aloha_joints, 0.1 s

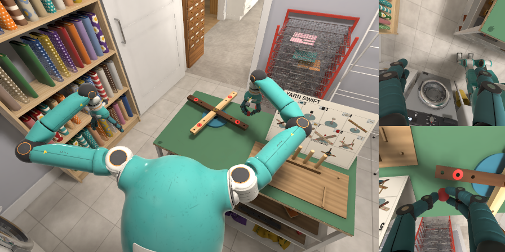R joints 111 69 -67 82 -83 99 147, 583 -274 153, 0 0 -100, 32 95 0, 12, tips 0 -14 144, 12 14 146, -12 15 146. L joints 124 129 -76 127 -64 102 -61, 301 428 210, 0 0 -100, 0 -100 0, 126, tips 0 75 145, 12 -74 147, -12 -74 147. Torso joints 384. Base. Camera -248 -149 955, 64 17 -75, 21 -98 -5
[2.162, 2.248, -1.322, 2.225, -1.123, 1.787, -1.065, 1.00, 0.000, 0.075, 0.145, 0.012, -0.074, 0.147, -0.012, -0.074, 0.147, 1.934, 1.208, -1.165, 1.424, -1.448, 1.736, 2.573, 0.09, 0.000, -0.014, 0.144, 0.012, 0.014, 0.146, -0.012, 0.015, 0.146, 0.384, 0.000, 0.000, 0.000]

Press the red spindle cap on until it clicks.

[2.163, 2.249, -1.321, 2.224, -1.121, 1.788, -1.066, 1.00, 0.000, 0.075, 0.145, 0.012, -0.074, 0.147, -0.012, -0.074, 0.147, 1.988, 1.072, -1.216, 1.330, -1.459, 1.709, 2.538, 0.00, 0.000, 0.004, 0.135, 0.012, -0.001, 0.140, -0.012, -0.001, 0.139, 0.383, 0.000, 0.000, 0.000]
